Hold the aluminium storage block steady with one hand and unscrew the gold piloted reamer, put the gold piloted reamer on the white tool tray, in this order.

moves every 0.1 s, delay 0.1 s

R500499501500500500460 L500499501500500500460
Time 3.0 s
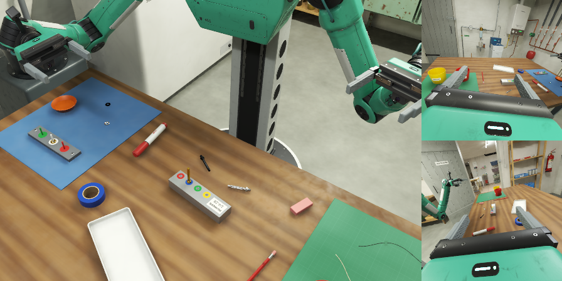C543 R417633450578507438437504422110e394673563 L579622403420508440440505580110e625690493

R506501498502499504460 L495501499500504498500
R514504492506498510460 L486505497500510495500
R523506486508497514472 L477509493500514493500
R529507482509497516500 L471512489500516493500
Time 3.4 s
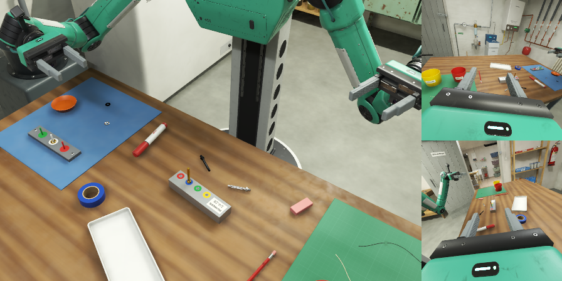C543 R421634448578518440439502421052e392670561 L575623402416512448448508585070e627689491

R532508479509497516500 L467514488500516492500
R533508479509497516500 L466514488500516492500
R533509480509497516500 L466514488500515492500
R532508480509498516500 L467514489500515493500
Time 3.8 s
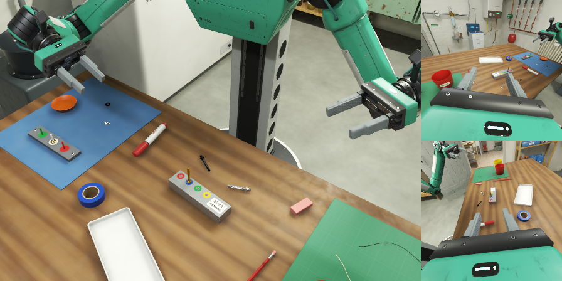C543 R435638439574543448443498418051e387662549 L560630396407522469471512595070e630683479

R532508480509497515500 L467515490500515492500e495486465
R532508480509497515500 L467515489500516492500
R531509480509497516500 L468515489500516492500
R531509480509497516500 L468516490500515493500
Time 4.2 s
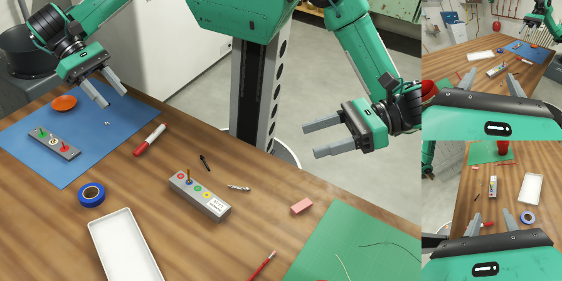C543 R448642430563565458447497415051e388654531 L546637391406532491495513599070e629676464

R530509481509497516500 L469517491500515493500
R530509481508497515500 L469517491500515492500
R530510481508497515500 L468518491500515492500e471488467
R530511481509497515500 L469519492500515492500e467490469
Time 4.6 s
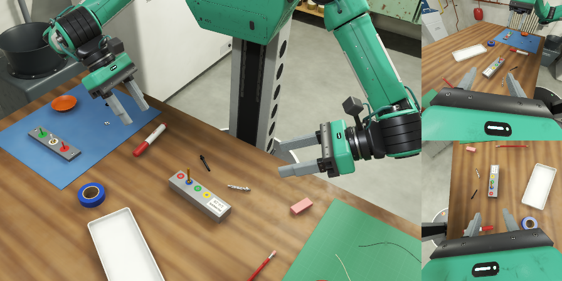C543 R462646421548583470452496412051e395645512 L533645386410543513519512597070e623670450

R529511481509497516500 L470520493500515492500
R529511482508497516500 L471521493499515493500
R528512482508497515500 L472523494499515493500
R528514482509497515500 L473525496500515492500
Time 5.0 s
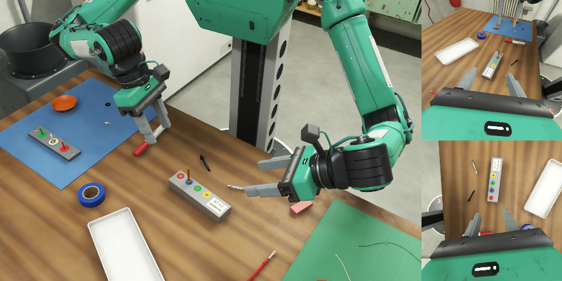C543 R475652412528595484457497410051e407636494 L520654382421552533542508590070e610666437

R526516483509497515500 L476527499500515492500e470486480
R526517484508497516500 L478530502500515492500e475484482
R521516487506498513500 L484526503499513494500e481487486
R513512492504498509500 L492518504499508496500e488491490
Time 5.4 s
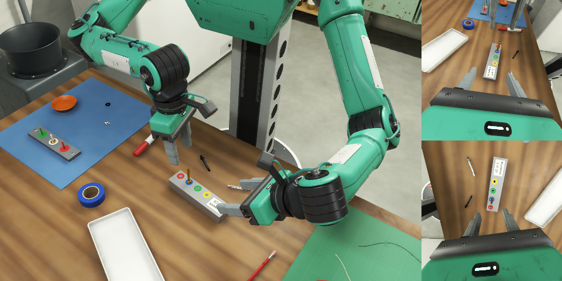C543 R486659404506600497462500408051e426627480 L510667381437559550563502578070e597660429

R506507497502499505500 L496510504500504497500e494495495
hold
hold
L500498501499500500500
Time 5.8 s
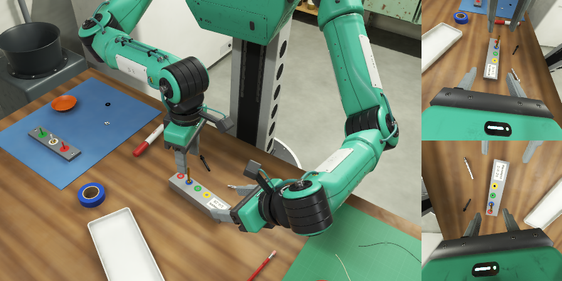C543 R489662403500600500463500407051e434625476 L509671382441561553567499574070e595658426

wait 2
L500499502
hold
R499498503
hold
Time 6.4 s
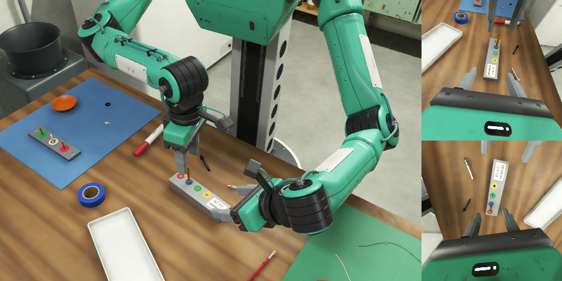C543 R489662403500600500463500407051e434625476 L509671382441562553567500574070e595658426

hold
hold
L495508506500500500490
L490517511
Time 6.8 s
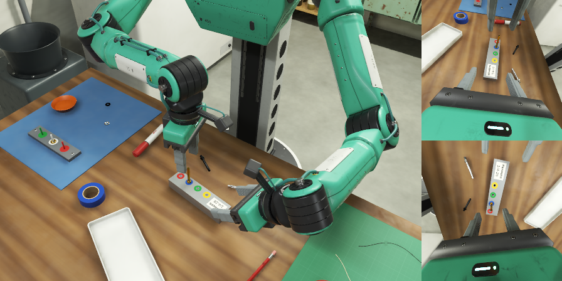C543 R489662403500600500463500407051e433625476 L509671382441562553567500574070e595658426

L488522513
L490521510
L493517507
L497510504
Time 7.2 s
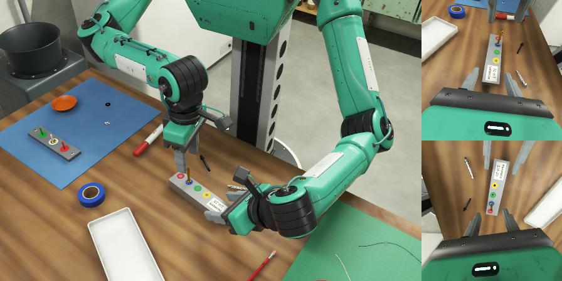C543 R489662403500600500463500407051e433625476 L504680386441561553567500574060e594662429

L499504503
hold
hold
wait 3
L500497502
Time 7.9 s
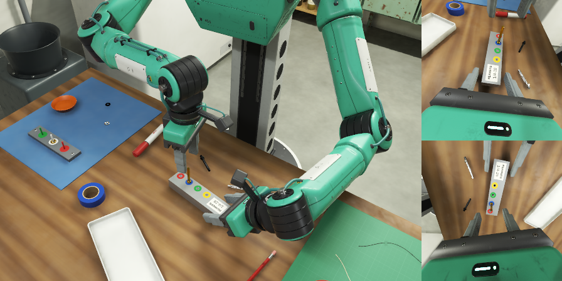C543 R489662403500600500463500407051e433625476 L504682387441561553567500574060e594663430

hold
hold
hold
R500508502500507500475 L499499501500500500490
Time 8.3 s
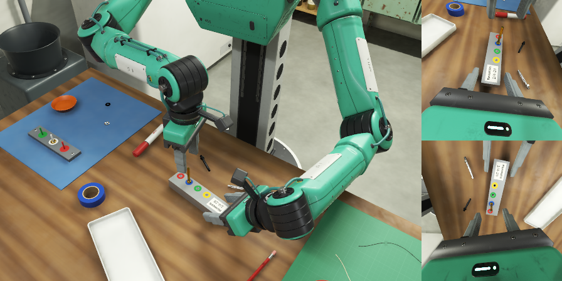C543 R489662403500600500463500407051e433625476 L504682387441561553567500574060e594663430

R500517502500513500500 L499499501500500500460
R500522502500516500500 L500499502500501500460
R499521502500515500500 L500499502500500500490
R500515502500512500500 L500499502500500500490
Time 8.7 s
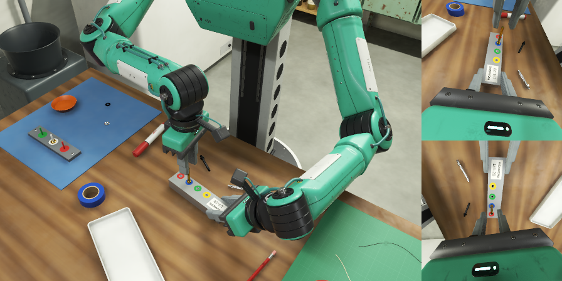C543 R489668403500600500449500414026e434629477 L504682387442561553567500574040e594663430

R500509502500507500500 L500499501500500500490
hold
R499500501500501500500
hold
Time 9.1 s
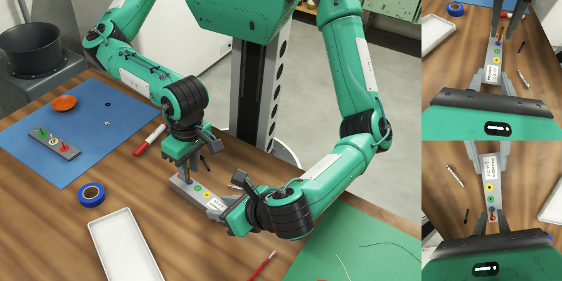C543 R489673403500600500439500421026e435633478 L504682387441561553567500574040e594663430

R500499501
R500499502499500500489
hold
hold
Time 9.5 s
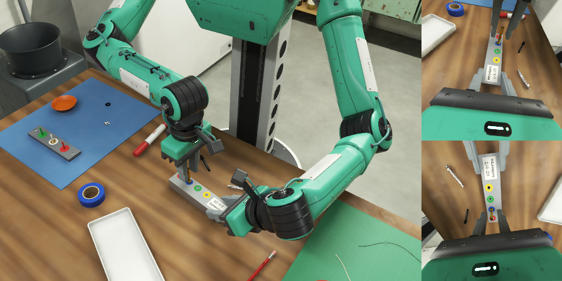C543 R489673403500600500439500421018e435633478 L504682387441561553567500574040e594663430

R500500501
R500500501500500500486
hold
hold
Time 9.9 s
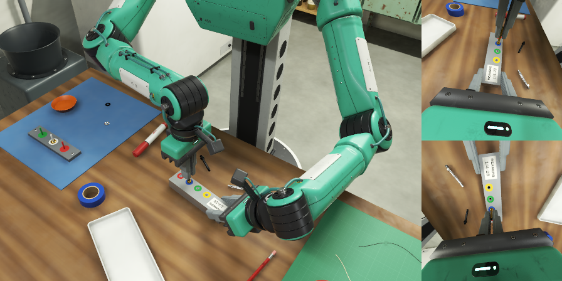C543 R489673403500600500439500421005e434633478 L504682387441561553567500574040e594663430

hold
R500499501500496499500
R500499501500477500500e499492498
R500499501500456500500
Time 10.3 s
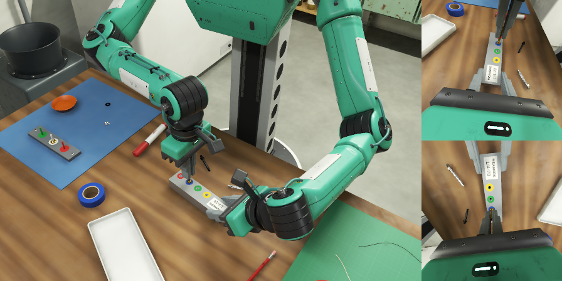C543 R489673403500600500444500417005e434633478 L504682387441561553567500574040e594663430

R499499501500446500500
R500499501500444500500
R500498502500443500500e498490498
R500498502500444500500
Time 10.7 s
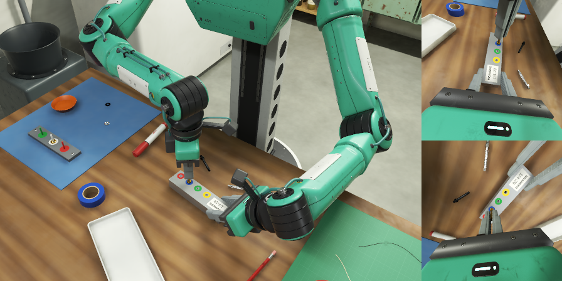C543 R489673403500600500518500402005e433629477 L504682387441561553567500574040e594663430

R499498501500443500500
R499498501500443500500e499490498
R499498501500444500500
R499498502500444500500
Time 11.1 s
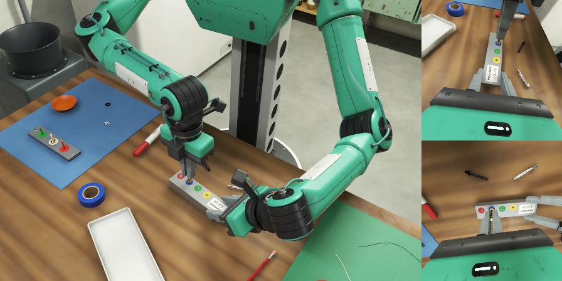C543 R489673403500600500585500448005e431625477 L504682387441561553567500574040e594663430

R500498502500443500500
R499498502500444501500e501490497
R499498502500443501500
R499498502500443500500
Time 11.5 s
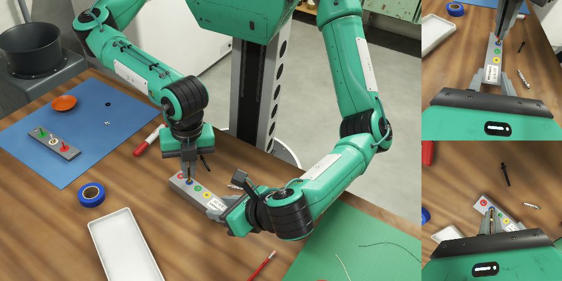C543 R489673403500600500596500529005e431622476 L504682387441561553567500574040e594663430

R499498502501444500500
R499498502500443501500e502494498
R500498501500443501500
R500498501500444500500
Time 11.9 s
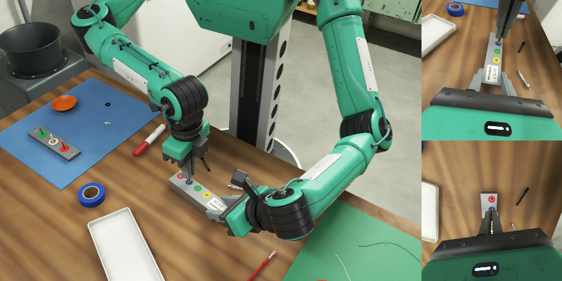C543 R489673403500600500543500590005e430620476 L504682387441561553567500574040e594663430

R500498501500444500500e502494498
R499498502500444500500
R499498502500444500500
R499498501500444500500e501494499
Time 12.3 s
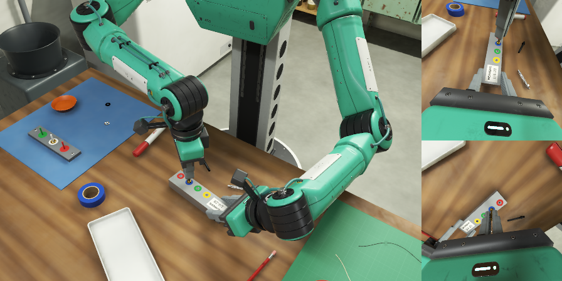C543 R489673403500600500463500593005e430617476 L504682387441561553567500574040e594663430

R500498501500443500500
R500498501500443500500
R500498502499444500500 L500499502
R499498502499444500500e500496499
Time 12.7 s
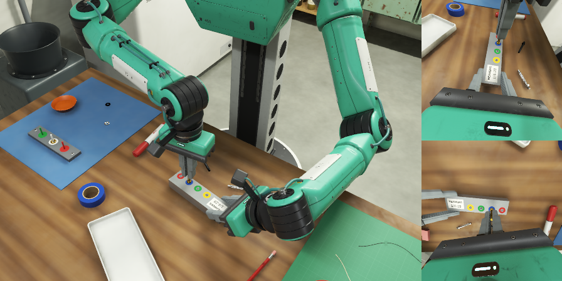C543 R489673403500600500406500535005e430616476 L504682387441561553567500574040e594663430

R499498502500444500500
R500498501500447500520
R500498501500466500500
hold
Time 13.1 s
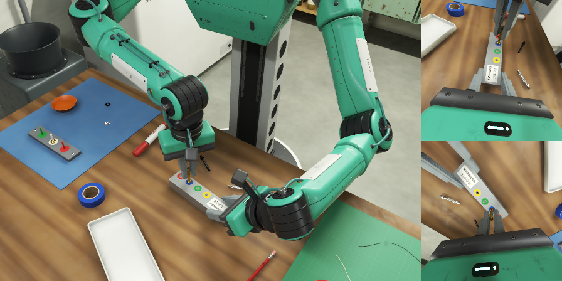C543 R489673403500600500409500459021e430615476 L504682387441561553567500574040e594663430

R499499502500498500500
hold
hold
hold
R500499501500523500500e502500500
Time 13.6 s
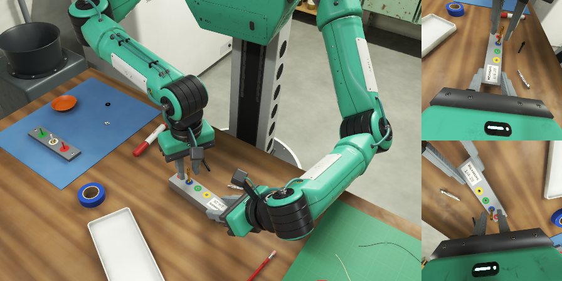C543 R489673403500600500411500455025e430615476 L504682387441561553567500574040e594663430

R500499501500547500500
R500499501500556500500
R500499502500555500500e502504500
R500499502500556500500
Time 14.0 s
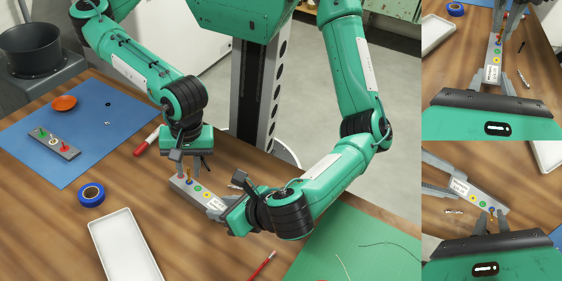C543 R489673403500600500400500507025e430615476 L504682387441561553567500574040e594663430

R500499502499556500500e502503499
R500500502500556500500
R499499501500557500500
R499499501500557500500e503504499
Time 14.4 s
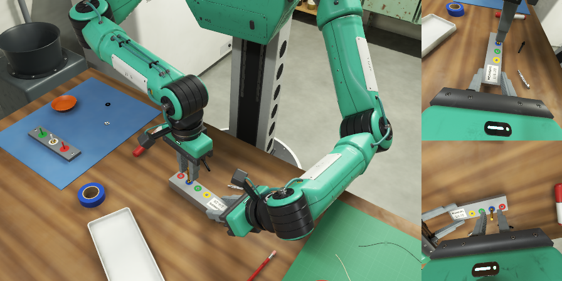C543 R489673403500600500437500578025e430617476 L504682387441561553567500574040e594663430

R500499501500556501500
R500499502500556500500
R500499502500556500500e502504500
R499499502500555500500
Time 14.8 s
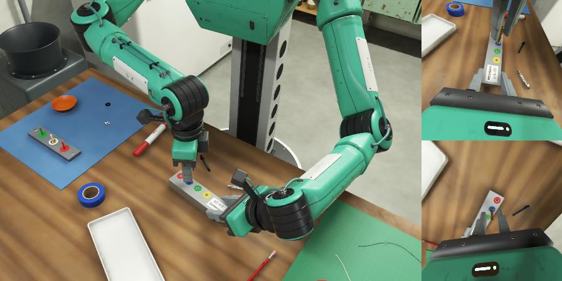C543 R489673403500600500517500599025e430619476 L504682387441561553567500574040e594663430

R500499501500556500500
R500499501500557500500
R499499501500556500500e503505500
R499499502500557500500
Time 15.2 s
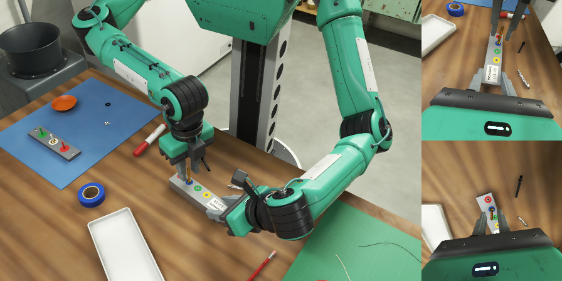C543 R489673403500600500584500555025e431621476 L504682387441561553567500574040e594663430

R500499502500556500500
R500499502500556500500e503506500
R500499502500557500500
R499499501499557500500
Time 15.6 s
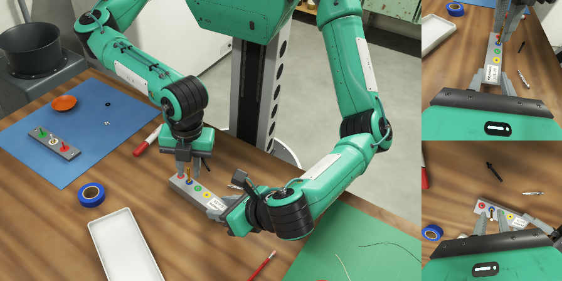C543 R489673403500600501597500475025e431623476 L504682387441561553567500574040e594663430

R500499501499556500500e504507500
R500499502500556500500
R500499502500556500500
R500500502500556500500e505508500
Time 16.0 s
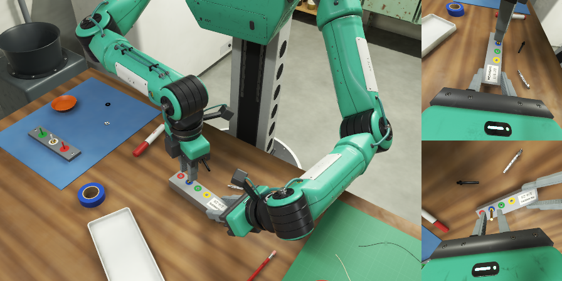C543 R489673403500600500547500412025e432626477 L504682387441561553567500574040e594663430

R500499501500556500500
R499498501500557500500
R499499502500552500475e505508500
R500499502499534500500
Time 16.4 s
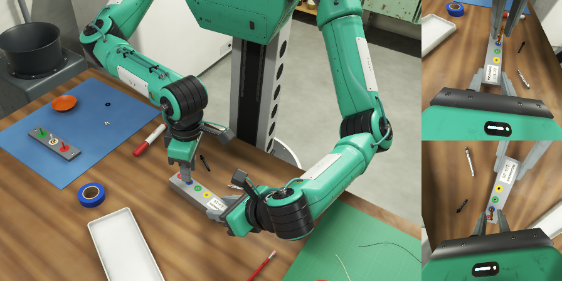C543 R489673403500600500466501406025e434630477 L504682387441561553567500574040e594663430

R500499501499514501500
R500499501
hold
hold
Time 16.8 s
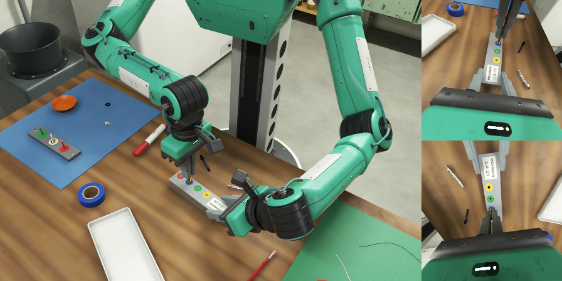C543 R489673403500600500438500421005e434631478 L504682387441561553567500574040e594663430

hold
hold
R500499501500477500500
R500499501500454500500
R500499501500444500500e497489498
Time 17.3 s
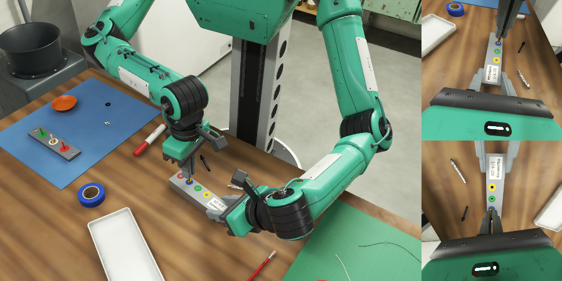C543 R489673403500600500458500409005e434631478 L504682387441561553567500574040e594663430

R500499501500444500500
R500499501500443500500
R500499501500444500500
R500499502500444500500e499490498
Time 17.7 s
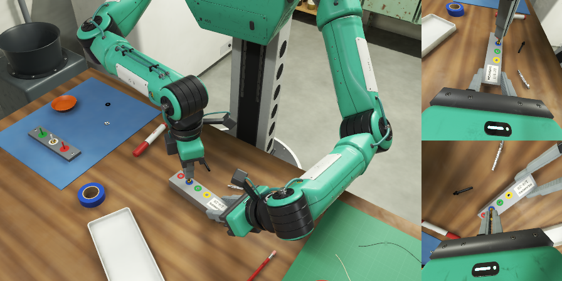C543 R489673403500600500538500408005e432627477 L504682387441561553567500574040e594663430

R500499502500443500500
R500499502500443500500
R499499501500444500500
R499499501500443500500e501491497
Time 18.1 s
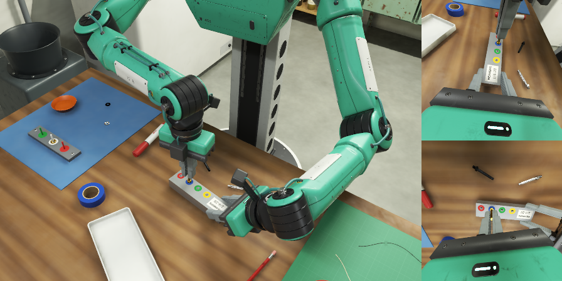C543 R489673403500600500594500467005e431624477 L504682387442561553567500574040e594663430

R499499501500444500500
R499499502500443501500
R499499502500444501500
R499499502500444500500e501494498
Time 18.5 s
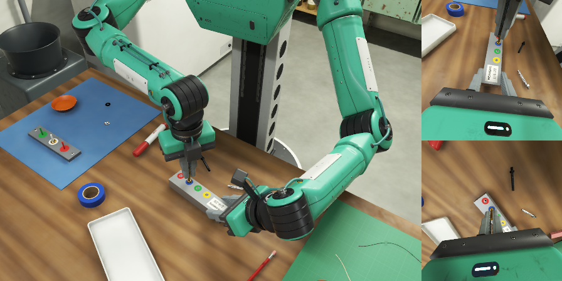C543 R489673403500600500588500547005e431621476 L504682387441561553567500574040e594663430

R499499501500443500500
R499499501500444500500
R499499501500443500500e502494498
R499499501500444500500
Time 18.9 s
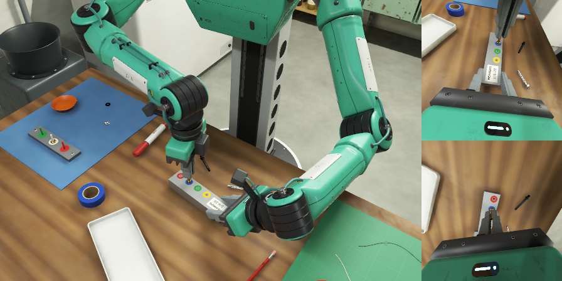C543 R489673403500600500524499597005e430619476 L504682387441561553567500574040e594663430

R499499501499444500500
R499499501499444500500
R499499501500443500500e502494498
R500499501500443500500
